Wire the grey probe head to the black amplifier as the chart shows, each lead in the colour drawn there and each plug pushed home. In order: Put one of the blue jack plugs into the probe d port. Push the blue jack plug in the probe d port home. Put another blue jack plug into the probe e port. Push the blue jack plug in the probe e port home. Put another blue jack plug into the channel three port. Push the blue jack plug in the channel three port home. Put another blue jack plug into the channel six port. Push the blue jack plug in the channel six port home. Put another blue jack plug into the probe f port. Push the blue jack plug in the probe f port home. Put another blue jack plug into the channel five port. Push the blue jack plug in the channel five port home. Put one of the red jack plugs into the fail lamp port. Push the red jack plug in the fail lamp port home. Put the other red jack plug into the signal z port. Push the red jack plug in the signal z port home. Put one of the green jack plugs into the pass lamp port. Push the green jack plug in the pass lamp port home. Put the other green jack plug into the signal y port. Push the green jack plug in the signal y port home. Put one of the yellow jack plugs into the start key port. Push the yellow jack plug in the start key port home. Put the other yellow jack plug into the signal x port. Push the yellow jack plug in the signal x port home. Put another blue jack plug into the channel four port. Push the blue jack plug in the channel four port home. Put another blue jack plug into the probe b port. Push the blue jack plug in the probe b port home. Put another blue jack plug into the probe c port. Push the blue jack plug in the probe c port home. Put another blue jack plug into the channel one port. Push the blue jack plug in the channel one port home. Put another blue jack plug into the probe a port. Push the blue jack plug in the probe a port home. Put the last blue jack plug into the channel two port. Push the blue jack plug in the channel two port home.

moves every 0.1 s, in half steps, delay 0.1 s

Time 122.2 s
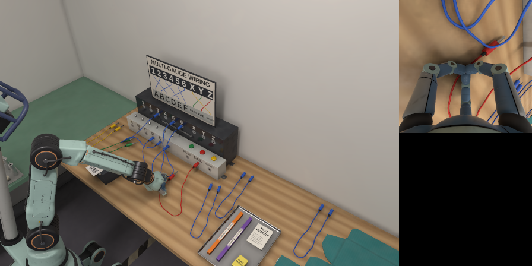C540 R450793503528587541596475487000t500493634i506504635m493505634e363690457

Rt500504497i495497495m504497496
Rt500508496i491495492m509494494
Rt500511493i487493487m513492490
Ri487492487m514491489
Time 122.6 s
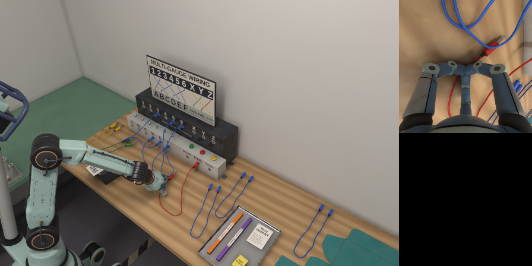C540 R450793503528587541596475487000t500494633i505504634m493505633e363690457

hold
hold
R496504491500492500500
R489502478500482500500
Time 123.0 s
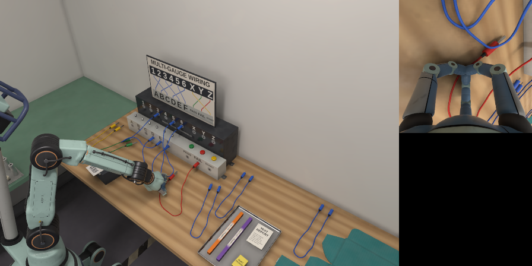C540 R450793503528587542596475489000t500494633i505503634m494505633e363690457

R480500463500474502500
R477498458500468502500
R476496456500466500500
R477496458500468500500
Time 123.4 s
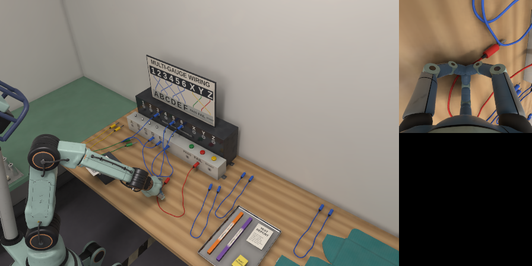C540 R445793494517586547596475511000t500494633i505503634m494505633e362690455

R480496465500474500500
R487498476498482500500
R493498487498490500500t500509494i489493490m512492491
Rt500508495i491494492m510493493
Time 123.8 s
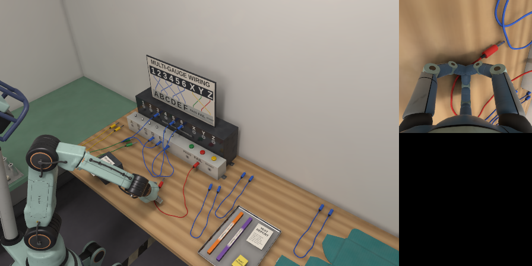C540 R442792488511587549594475524000t500494633i505503634m493505633e362689455

Rt500503496i496497494m505496495
Rt500493498i505502497m496501498
Rt500487501i511506499m490505500
Rt500487502i511506500m489506501
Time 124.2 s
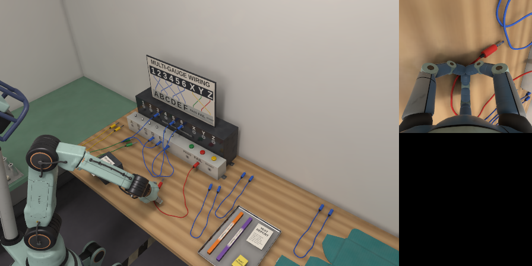C540 R442792488510587549594475525007t500487632i509505631m490505631e362689455

Rt500492501
hold
Rm499501500
R500496500
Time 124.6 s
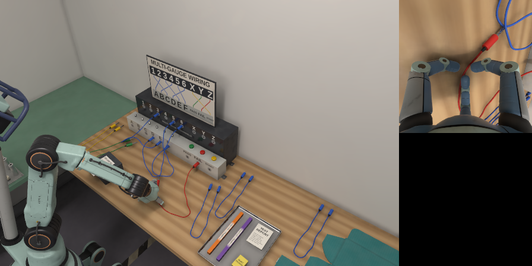C540 R442792488510587549594475525024t500479633i517510633m483510632e362689455

R500472500
R500446502500502500500
R504434511500520500500
R509436523500540502500
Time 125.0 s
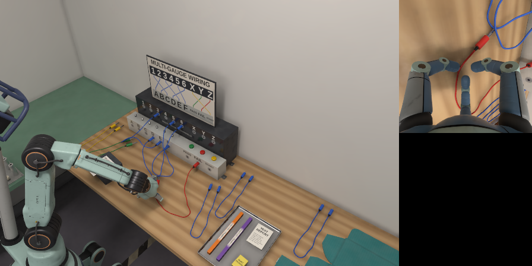C540 R442782489513587548595475519024t500479633i517510633m483510633e356688454

R510454527502544500500
R510474520502536500500
R506490511500520500500
R503498504500506500500
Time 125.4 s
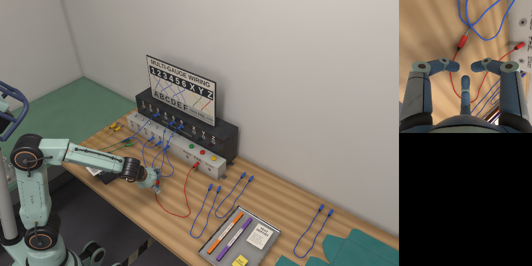C540 R444776494525587543597475494024t500479633i517510633m483510633e350687453

hold
R500500500
R500500502
R500508508500492500500
R497516517500482500500
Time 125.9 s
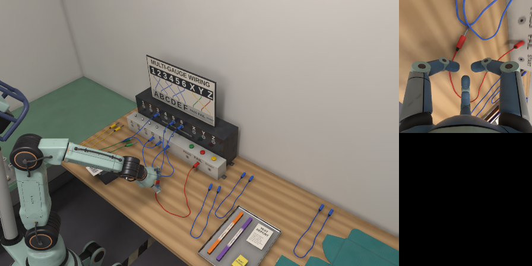C540 R445776494525587544597475494024t500479633i517510633m483510633e350687453

R497524527500474500500
R497530533500468500500
R497530535500466500500
R499530535500466500500
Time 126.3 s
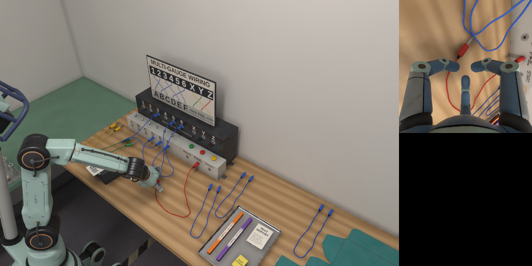C540 R444781500515587548596475515024t500479633i517510633m483510633e358689455

R498530531500470500500
R499530525500476500500
R497530515500484500500
R499530506
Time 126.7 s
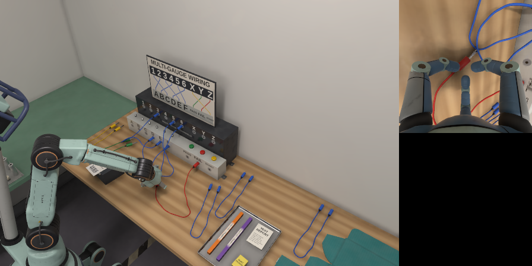C540 R443788506505587549591475534024t500479633i517510633m483510633e366691457

R500526500
R500520500t500506500i496498500m504497500
R500510500
R500508500500500500500t500505500i500500501m504497500
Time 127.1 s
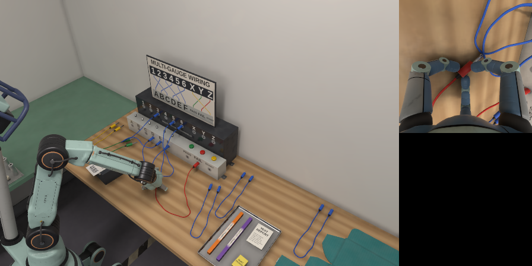C540 R443792507505587550590475535021t500482633i517509632m484509633e368692458

Rt500500499m501500499
R500510500t500503497i495497497m505497496
R500510500
R500510498t500502499m504497498
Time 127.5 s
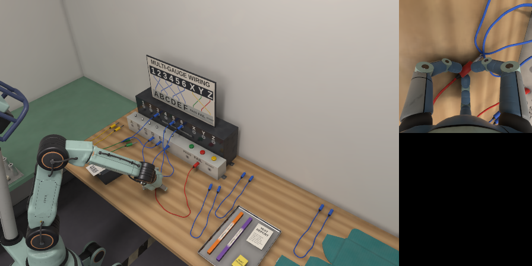C540 R443793507505586550590475535019t500484632i517509631m486509632e368692458

R500510498i495498499
hold
Ri496499501
hold
R500508500
R500496500
R500482498
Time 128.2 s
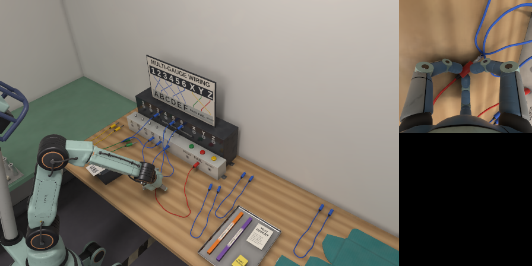C540 R443793507505586550590475535017t500485632i515509630m486509632e368692458

R499470494t500502498i499499500m504496497
R499464486t500504498i497498499m505495497
R506462468502504500500i497498498m505495496
R516454452506510501500t500505497i496498498m506495496
